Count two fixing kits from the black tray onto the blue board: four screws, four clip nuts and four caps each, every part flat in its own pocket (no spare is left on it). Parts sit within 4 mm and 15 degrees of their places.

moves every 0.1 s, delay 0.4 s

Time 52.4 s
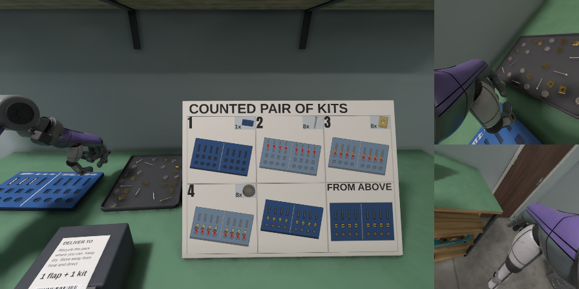C526 R604534191512598512569483570096t515488623i521606624m504606625r487607622e555533113 L418579365502600503443503418003t518467606i518439608m506457574r490460566e383545276 E545527

L531504499500538500500
L531506499500537500500
L530508499500535500500
L522510499500527500500
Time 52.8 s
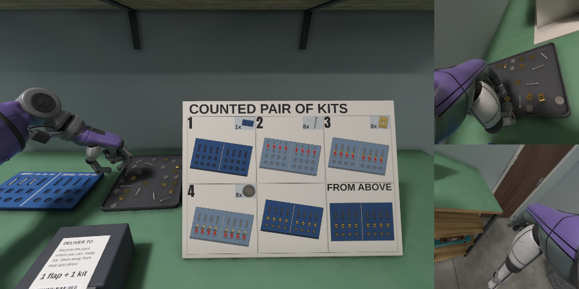C526 R604534191512598512569483570096t515488623i521606624m504606625r487607622e555533113 L434581365503600501405503468003t518467606i518439608m506457574r490460566e388545288 E545527

L514511499500518500500
L507507499500509500500
hold
L500500500
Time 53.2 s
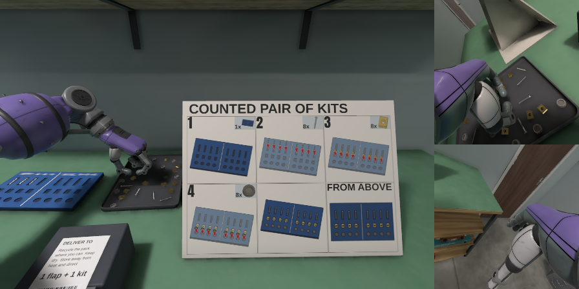C526 R604534191512598512569483570096t515488623i521606624m504606625r487607622e555533113 L445584364503600499401503514003t518467606i518439608m506457574r490460566e396542302 E545527

hold
L499502499500499500500
L497511490500497500500
L495520482500495500500
L496520486e490510484
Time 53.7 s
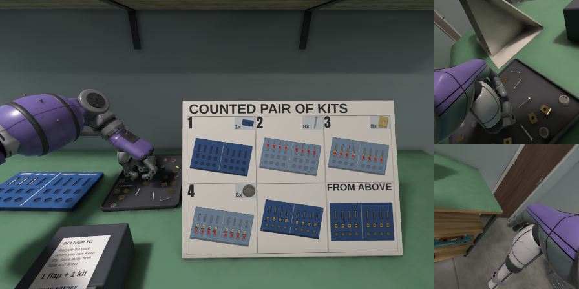C526 R604534191512598512569483570096t515488623i521606624m504606625r487607622e555533113 L446585364503600499402503518003t518467606i518439608m506457574r490460566e398541304 E545527

L498515494e496506494
L500508500
hold
hold
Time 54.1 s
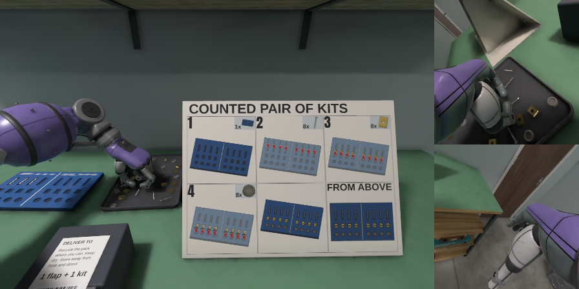C526 R604534191512598512569483570096t515488623i521606624m504606625r487607622e555533113 L445593359503600500401503514003t518467606i518439608m506457574r490460566e394544298 E545527

hold
hold
Li500501500
Lt500497501i501505500
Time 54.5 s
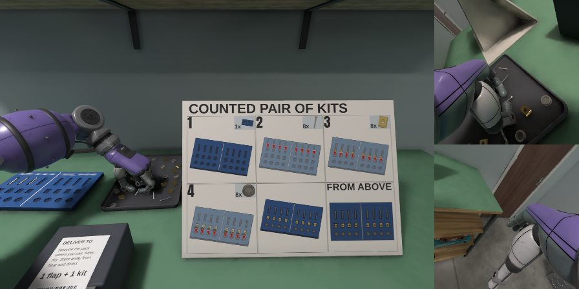C526 R604534191512598512569483570096t515488623i521606624m504606625r487607622e555533113 L445593359503600500401503514002t518466605i518439608m506457574r490460566e394544298 E545527

hold
Lt500497501i501505500
Lt500498501i500505500
Li500505500
Lt500498500
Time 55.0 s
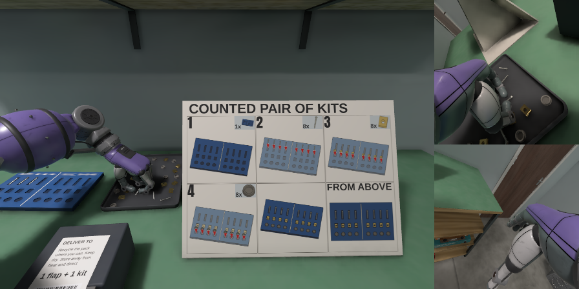C526 R604534191512598512569483570096t515488623i521606624m504606625r487607622e555533113 L444593359503600500401503514000t518463606i519444608m506457574r490460566e394544298 E545527

Lt500497500
Lt500500499i500502499
Lt500497498i501504497m500500498r500500498
Lm500500497r500500497
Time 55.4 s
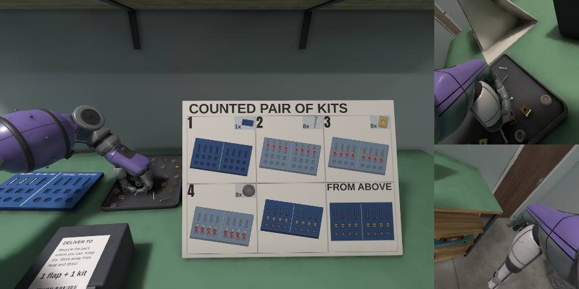C526 R604534191512598512569483570096t515488623i521606624m504606625r487607622e555533113 L445593359503600500401503514000t518462606i519448608m506457574r490460566e394544298 E545527

L499497500m500500497
L500492500m500500497r500500497
L500487500
L500484500m500500497r500500497
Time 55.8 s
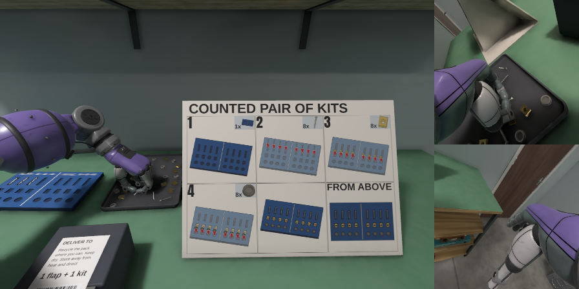C526 R604534191512598512569483570096t515488623i521606624m504606625r487607622e555533113 L445594359503600500401503514000t518461606i519448608m506457572r490460564e394544298 E545527

L500487501
Li500504498m500500497r500499497
hold
hold
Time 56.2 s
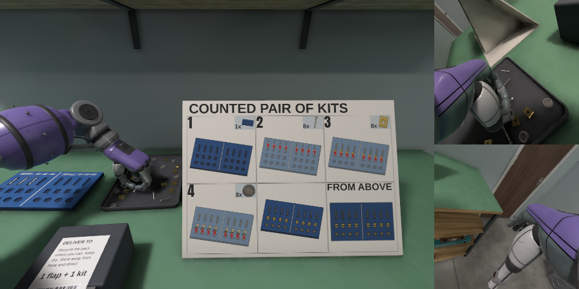C526 R604534191512598512569483570096t515488623i521606624m504606625r487607622e555533113 L444589359503600500401503514000t518461606i520448608m506457569r490459561e393543298 E545527

L495494500499493500500m500499498r500499499
L489489501499485500500
L481488501500475500500
L475491502500468500500e484508469
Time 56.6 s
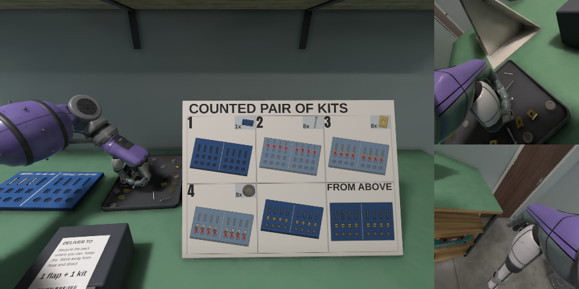C526 R604534191512598512569483570096t515488623i521606624m504606625r487607622e555533113 L444587359503600499401503513000t518461606i519449608m506457566r490458558e394543298 E545527

L472493503500464500500e484508466
L472494503500463500500e486504467
L472496503500464500500
L472496503500463500500
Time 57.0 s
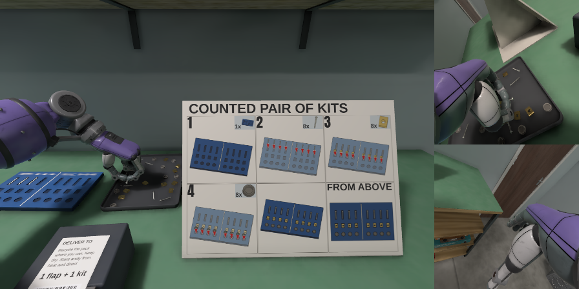C526 R604534191512598512569483570096t515488623i521606624m504606625r487607622e555533113 L435583360503600500404503472000t518461606i519449608m506456564r490458557e389545289 E545527

L472497503500463500500
L472498503500463500500e493492476
L473499503500464500500e496494483
L473499503500463500500e497491487
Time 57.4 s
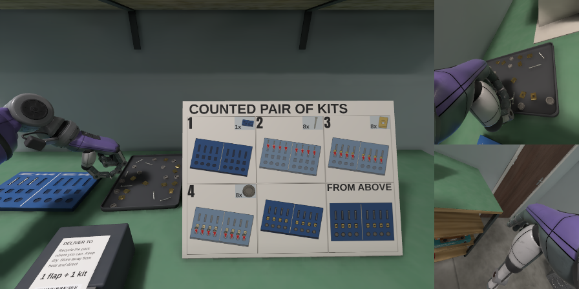C526 R604534191512598512569483570096t515488623i521606624m504606625r487607622e555533113 L423581361503600502433503426000t518461606i519449608m506456564r490458557e383545276 E545527

L473499503500463501500e498491491
L472499503500463501500e499492496
L472501503500463500500e500494501
L472501503500463500500e501494506
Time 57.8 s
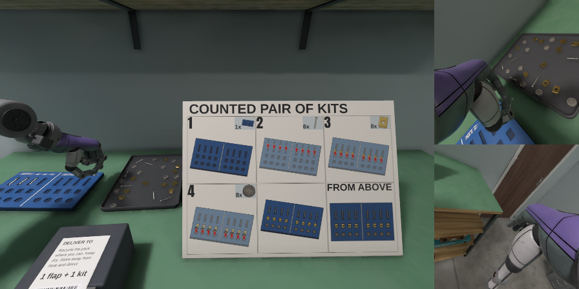C526 R604534191512598512569483570096t515488623i521606624m504606625r487607622e555533113 L411580362501600503481503402000t518461606i519449608m506456564r490458557e381541268 E545527

L472502503500463501500e502495511
L473502503499463501500e503496515
L473503503499463500500e505497521
L473503504499463500500e506497523
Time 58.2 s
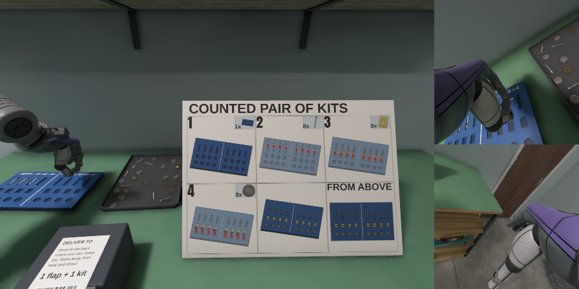C526 R604534191512598512569483570096t515488623i521606624m504606625r487607622e555533113 L400580364500600503529503404000t518461606i519449608m506456564r490458557e381538268 E545527

L473504503499463501500e507498524
L472505503499463501500e509499527
L473507503499463501500e511500529
L474509503499464501500e513501530
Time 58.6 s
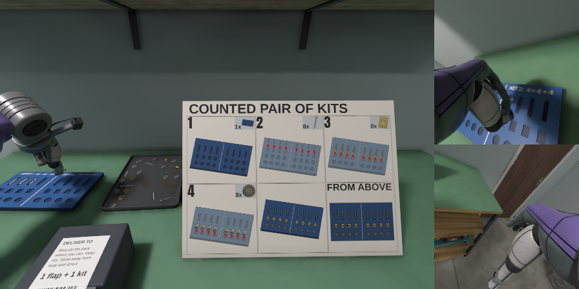C526 R604534191512598512569483570096t515488623i521606624m504606625r487607622e555533113 L387581365498600502579503439000t518461606i519449608m506456564r490458557e383537275 E545527

L480510503499472501500
L487511501499482500500
L494507500500491500500
hold
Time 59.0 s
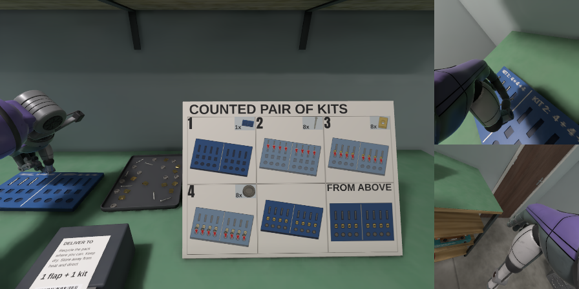C526 R604534191512598512569483570096t515488623i521606624m504606625r487607622e555533113 L376583366497600501598503482000t518461606i519449608m506456564r490458557e387537287 E545527

hold
hold
L501507502
L501513504500501501500
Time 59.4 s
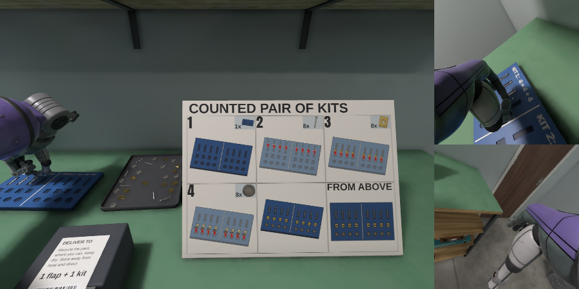C526 R604534191512598512569483570096t515488623i521606624m504606625r487607622e555533113 L373586367497600500600503499000t518461606i519449608m506456564r490458557e389537291 E545527

L500513503
L500508501
hold
L500501500
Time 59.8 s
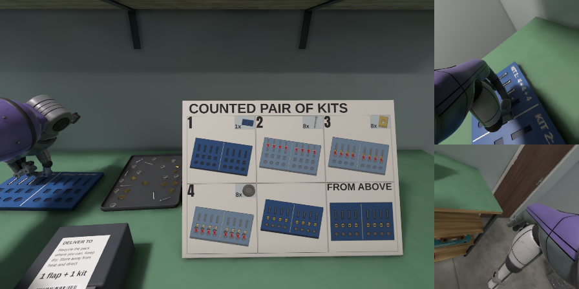C526 R604534191512598512569483570096t515488623i521606624m504606625r487607622e555533113 L373589368496600500600504498000t518461606i519449608m506456564r490458557e390537292 E545527

hold
hold
Li501503499
Lt500499500i500501500
